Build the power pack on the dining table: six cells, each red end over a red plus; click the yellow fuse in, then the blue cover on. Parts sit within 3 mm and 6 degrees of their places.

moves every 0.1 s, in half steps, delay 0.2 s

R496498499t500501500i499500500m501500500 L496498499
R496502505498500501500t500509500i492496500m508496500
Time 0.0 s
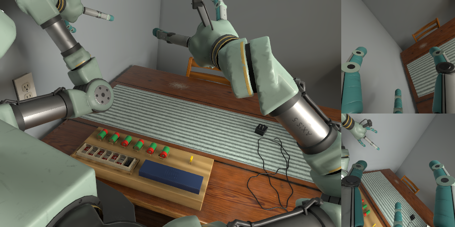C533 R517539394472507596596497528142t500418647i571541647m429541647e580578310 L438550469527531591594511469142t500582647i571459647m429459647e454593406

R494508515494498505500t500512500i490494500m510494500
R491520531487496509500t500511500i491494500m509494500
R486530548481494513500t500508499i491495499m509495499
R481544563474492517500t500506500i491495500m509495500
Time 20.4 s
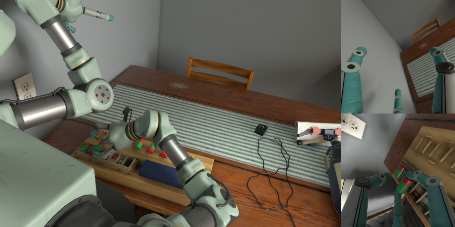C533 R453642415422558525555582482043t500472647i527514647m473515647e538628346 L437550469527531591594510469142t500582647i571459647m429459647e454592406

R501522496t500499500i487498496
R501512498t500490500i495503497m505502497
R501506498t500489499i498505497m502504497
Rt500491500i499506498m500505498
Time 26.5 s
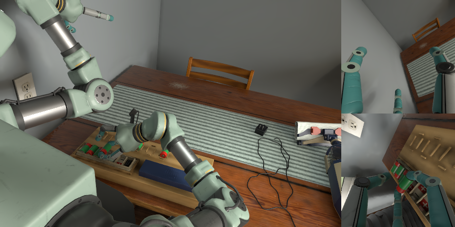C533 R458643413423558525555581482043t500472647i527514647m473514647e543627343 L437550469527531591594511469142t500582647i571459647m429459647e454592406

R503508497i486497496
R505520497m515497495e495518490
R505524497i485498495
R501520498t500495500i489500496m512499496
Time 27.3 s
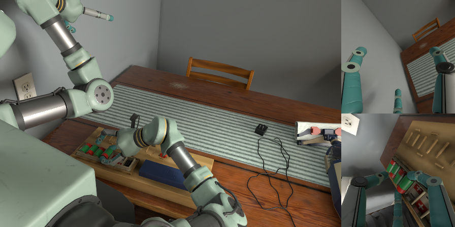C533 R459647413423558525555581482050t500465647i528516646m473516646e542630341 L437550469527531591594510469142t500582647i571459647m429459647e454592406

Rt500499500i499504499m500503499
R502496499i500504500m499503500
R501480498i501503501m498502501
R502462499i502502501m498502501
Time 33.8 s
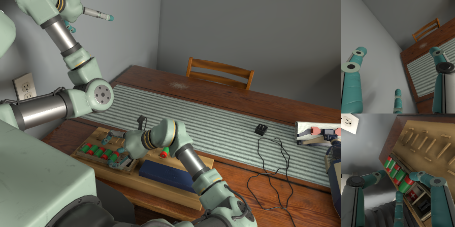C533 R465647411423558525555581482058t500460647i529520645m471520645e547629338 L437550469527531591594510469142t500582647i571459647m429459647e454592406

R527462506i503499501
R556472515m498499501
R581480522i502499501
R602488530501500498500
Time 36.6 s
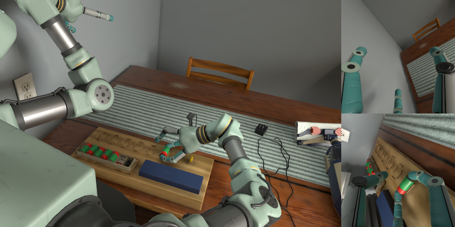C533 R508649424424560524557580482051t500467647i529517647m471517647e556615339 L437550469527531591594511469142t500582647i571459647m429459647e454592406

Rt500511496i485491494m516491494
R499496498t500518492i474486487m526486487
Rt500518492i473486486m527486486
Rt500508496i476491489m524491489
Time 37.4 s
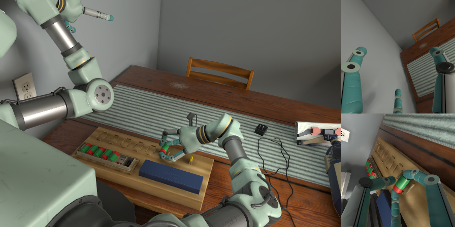C533 R508649424424560524558580482035t500480643i528507646m472508646e556615339 L437550469527531591594511469142t500582647i571459647m429459647e454592406

R491462495i495506500m506505500
R480460490i494505499m506504499
R456464481i493503498m506502498
R431468471i492500498m507499498
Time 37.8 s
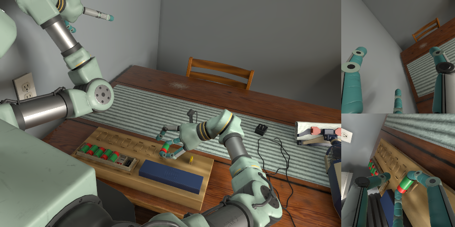C533 R507645423424560524558580482046t500472646i528517648m473517648e556615339 L437550469527531591594511469142t500582647i571459647m429459647e454592406

R411476463499500502500i492498498
R402482458i491496497m508497497
R398490457501502502500i491495497m509496497
R398498457i490495497m509495497
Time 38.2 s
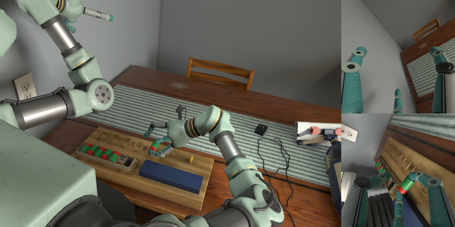C533 R495640419424560524557580482047t500472646i528519648m473519648e557616337 L437550469527531591594511469142t500582647i571459647m429459647e454592406

R407504462501500502500i490495497m510496497
R420508466i489496497m510496497
R443510475i489496497m511496497
R461512482499500502500
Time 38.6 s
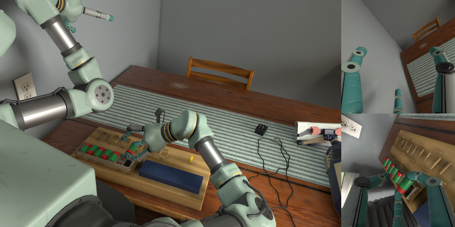C533 R478640412424559525556581482044t500472646i527515647m473516647e554622336 L437550469527531591594511469142t500582647i571459647m429459647e454592406

Ri488497496m512496496
R493502496i488497496m513497496
R499498498i487497496m513497496
Rm514497496
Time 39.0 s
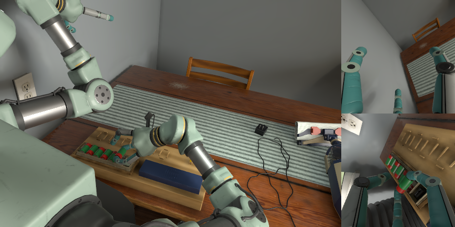C533 R471642409423559525556581482043t500472646i527514647m473514647e551625336 L437550469527531591594511469142t500582647i571459647m429459647e454592406

Ri486497496
R499500498m515497496
R501510498e493512496
R503520497i485497495m516497495
R501524496i484498495
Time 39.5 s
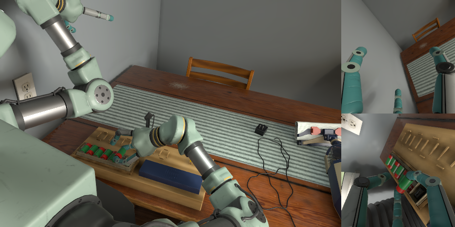C533 R471643409423559525556581482043t500472646i527514647m473514647e551625336 L437550469527531591594511469142t500582647i571459647m429459647e454592406

R501520498t500495500i488500496m512500495
R499512498t500488500i495504497m506504496
Ri496505497m504506497
Ri497506497m503505497
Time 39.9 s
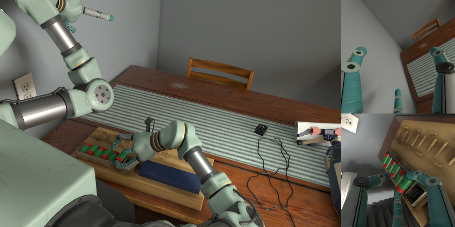C533 R472647409423559525556581482045t500469646i527514647m473514646e550628334 L437550469527531591594511469142t500582647i571459647m429459647e454592406

Rt500498500i498505498m502505499
Ri499505499m501504499
R501496498m500504500
R501480498i500504501m499503501
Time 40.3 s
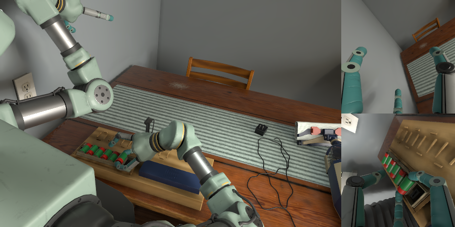C533 R471647409423559525556581482056t500460646i529518645m472519644e550628334 L437550469527531591594510469142t500582647i571459647m429459647e454593406

R502464499t500504500i502501502m497500502
R509454498t500512500i504499502m496498502
R519458499499500496500t500512500
R543466502496500484500t500512500i502498500
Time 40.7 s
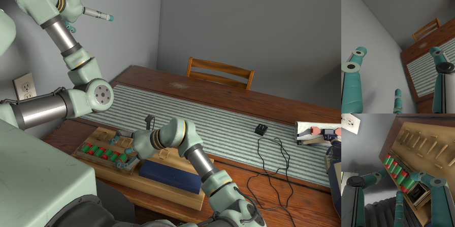C533 R472644409423559525556581482058t500463646i530522646m470521646e551627335 L437550469527531591594511469142t500582647i571459647m429459647e454593406

R565472507493500473500t500503500i499498500m501498500
R583478508490500464500t500506497i487492497m512492497
R591482508487498461500t500503500i498498500m502498500
R595488510485498458500t500503501i493496501m507496501
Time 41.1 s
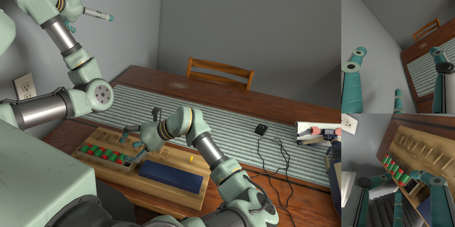C533 R481638410430567523564574479050t500475646i532519646m468518646e555619337 L437550469527531591594511469142t500582647i571459647m429459647e454593406

R595494510486500456500i492495501m508496501
R595498510486500456500t500502500m510495500
R595502510486500456500t500511496i489494495m511494495
R593504511486500456500t500521490i478487487m522487487
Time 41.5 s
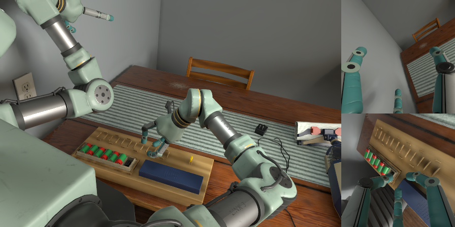C533 R498638412449585516580553474032t500478647i522513647m478513647e560603340 L437550469527531591594511469142t500582647i571459647m429459647e454592406

R593508511488500457500t500501499i497498499m503498499
R591512510488498457500t500502499i493496498m507496498
R591516510487498459500t500488506i510506507m490506507
R581520507489500466500t500492504
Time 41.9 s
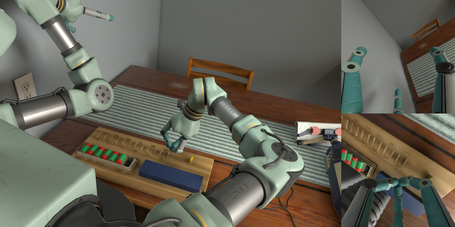C533 R516639414473596509591528471005t500489642i509505641m491505641e561589344 L437550469527531591594511469142t500582647i571459647m429459647e454592406

R569522506494500477500
R548524502497500489500
R529520500e498516501
R513512500501500498500e494520505
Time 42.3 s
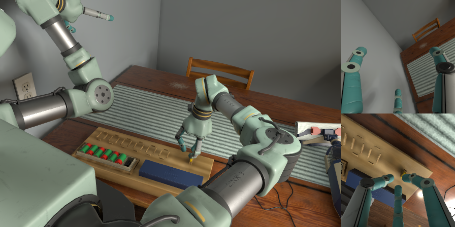C533 R531644415491600503595509470023t500480647i517510647m484510646e559583346 L437550469527531591594511469142t500582647i571459647m429459647e454592406

Re494514505
hold
hold
hold
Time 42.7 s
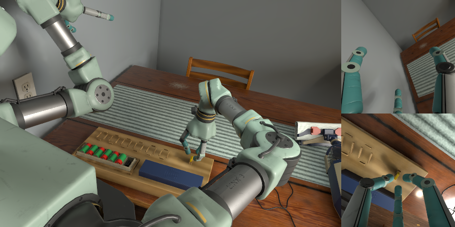C533 R534646415493600502595508470024t500480647i517510647m483510647e559585346 L438550469527531591594511469142t500582647i571459647m429459647e454592406

R496512499
R494524498
R495530496
R497522497
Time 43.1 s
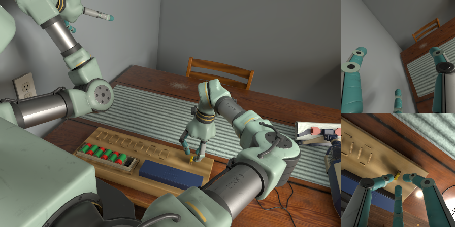C533 R534647415493600502595508470024t500480647i517510647m483510647e559585346 L437550469527531591594511469142t500582647i571459647m429459647e454592406

hold
hold
hold
Rt500505500i495497500m504497500
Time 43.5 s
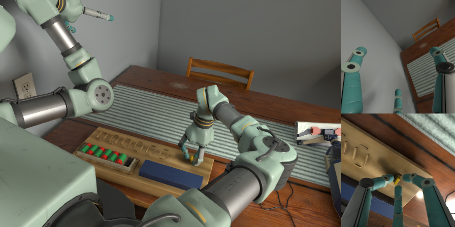C533 R533651415493600502595508470024t500480647i517510647m483510647e558588346 L437550469527531591594511469142t500582647i571459647m429459647e454592406

hold
Rt500505500i495497500m505497500
Rt500505500i495497500m505497500
Rt500505500i495497500m505497500
Rt500505500i495497500m505497500
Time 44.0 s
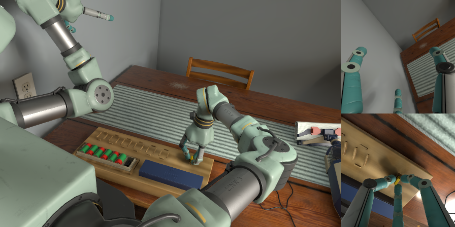C533 R533651415493600502595508470013t500485647i513507647m487507647e558588346 L437550469527531591594511469142t500582647i571459647m429459647e454592406

Rt500503498i495497497m505497497
Rt500508495i489493492m510494493
Rt500512493i483490488m516490489
Rt500512493i482490488m517490489
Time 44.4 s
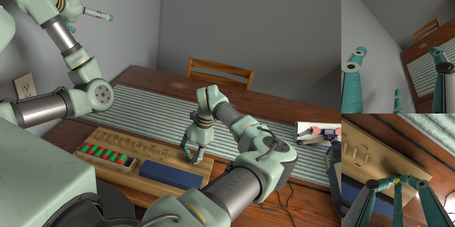C533 R533651415493600503595508470009t500488647i511506648m489506648e558588346 L437550469527531591594511469142t500582647i571459647m429459647e454592406

R496494499t500507496i487493492m512493492
R496490499
R496482499t500507497i486492492m513493492
R499472498t500509496i494493496m505494497
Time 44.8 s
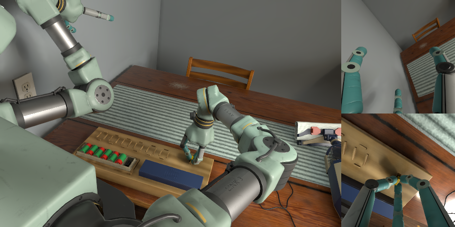C533 R534651415493600502595508470005t500489646i508506646m492506646e558588346 L438550469527531591594511469142t500582647i571459647m429459647e454592406

R493468496m507494496
R479468494t500509496i493494495
R455472491
R427476487
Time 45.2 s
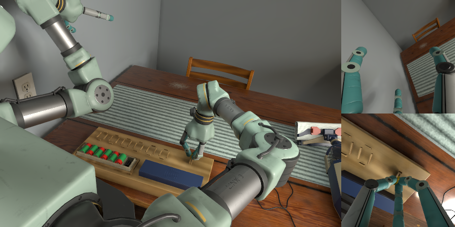C533 R533647415493600503595508470003t500488646i506505645m494505645e559586346 L437550469527531591594511469142t500582647i571459647m429459647e454592406

R405478482
R389482480
R385486478500502500500
R382490477
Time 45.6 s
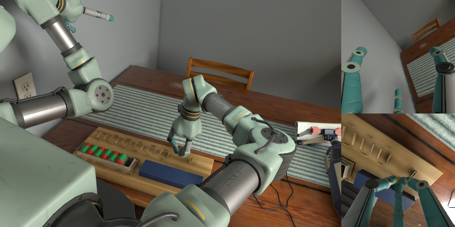C533 R520643413493600503595508470003t500488646i506505645m494505645e557584348 L437550469527531591594511469142t500582647i571459647m429459647e454592406

R383496478e451520538
R382500477
R389506480
R401510481
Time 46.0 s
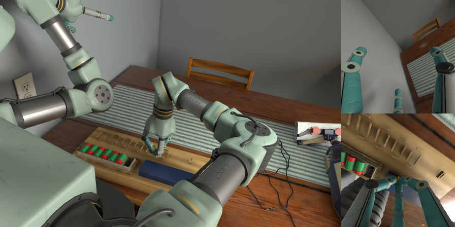C533 R499642410493600503595507469003t500488646i506505645m494505645e550585354 L437550469527531591594511469142t500582647i571459647m429459647e454592406

R424516484
R449518489
R473516492
hold
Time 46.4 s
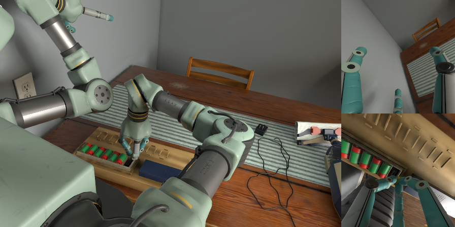C533 R482644407493600503595507469003t500488646i506505645m494505645e541588360 L437550469527531591594510469142t500582647i571459647m429459647e454592406

Rt500508496m508493495
hold
hold
hold
R501502498
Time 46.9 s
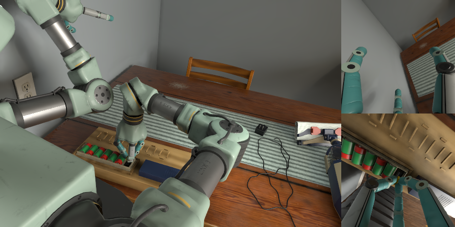C533 R480646406493600503595508469003t500488646i506505645m494505645e539590361 L437550469527531591594510469142t500582647i571459647m429459647e453592406

R501506498
R501508498
R501508498
R499508498
R499510498
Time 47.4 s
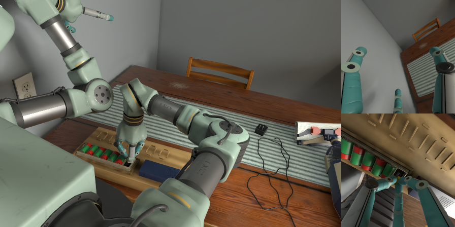C533 R480647406493600503595508469003t500488646i506505645m494505645e539591361 L437550469527531591594510469142t500582647i571459647m429459647e453592406

R499510498
R501510498i492493494
Rt500510495i490493493m509493493
Rt500511494i489492492m511492492
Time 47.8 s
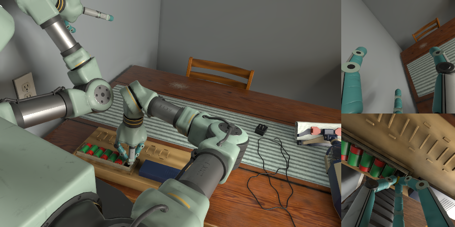C533 R480649406493600503595508469003t500488646i506505645m494505645e539592361 L437550469527531591594510469142t500582647i571459647m429459647e453592406

Ri488491492m512492492
hold
hold
R499500498t500506497i494496496m506496496
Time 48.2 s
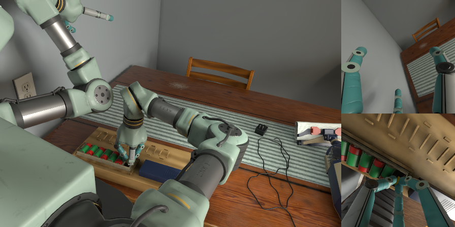C533 R480650407493600503595508469002t500488646i506505644m494505644e539592361 L437550469527531591594510469142t500582647i571459647m429459647e453593406

R499498498t500500501i499500500m501500500
R499496498t500499500i501501500m499501500
R499494498t500499500i501501500m499501500
R499488498
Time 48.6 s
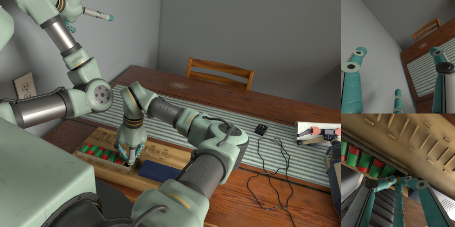C533 R480649407493600503595508469003t500487646i506506645m494506645e539592361 L437550469527531591594510469142t500582647i571459647m429459647e453593406

R499482498
R501472498t500500499
R501468496
R501474496
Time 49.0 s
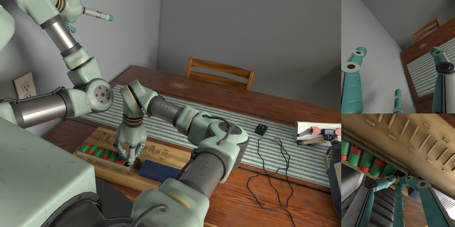C533 R480648407493600503595508469007t500486647i507507645m492507645e539591361 L437550469527531591594510469142t500582647i571459647m429459647e453593406

hold
Rt500501500
hold
hold
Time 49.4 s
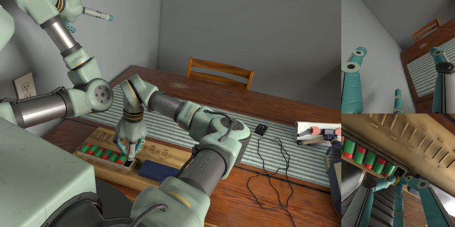C533 R480644406493600503595508469007t500486646i507507645m492507645e539588361 L437550469527531591594510469142t500582647i571459647m429459647e453592406

hold
Rt500499501i500497502m500498502
R499500498
R501506498i499497501m501497501
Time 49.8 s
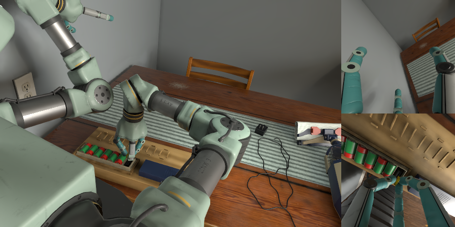C533 R480644406493600503595508469007t500486646i507507645m492507645e539588361 L437550469527531591594510469142t500582647i571459647m429459647e453592406

R501510498i496497500m504497500
R501508498m504497500
Rt500507497i494496496m506496496
Rt500512494i488493491m511493491
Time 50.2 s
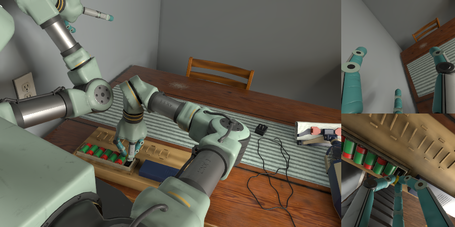C533 R480645406493600503595508469006t500484647i507504647m493505647e539589361 L437550469527531591594510469142t500582647i571459647m429459647e453592406

R499498498t500515492i484491488m515491488
Rt500514493
Re498512499
Re494530498
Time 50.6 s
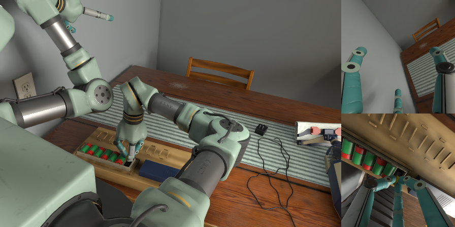C533 R480646406493600503595508469002t500486646i506503646m494503646e539589361 L437550469527531591594510469142t500582647i571459647m429459647e453592406

Re491552495
Re485562495
Re481564494
Re479560494
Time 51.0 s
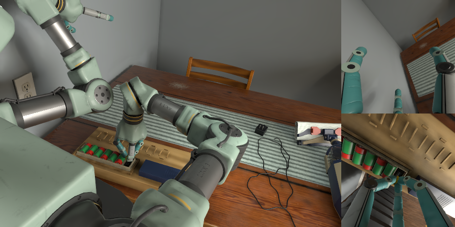C533 R480646407493600503595508470002t500487646i505503646m494504646e538594361 L437550469527531591594510469142t500582647i571459647m429459647e453592406

Re476554495
Re476550495
R501500496500502494500
R503504497498504485500
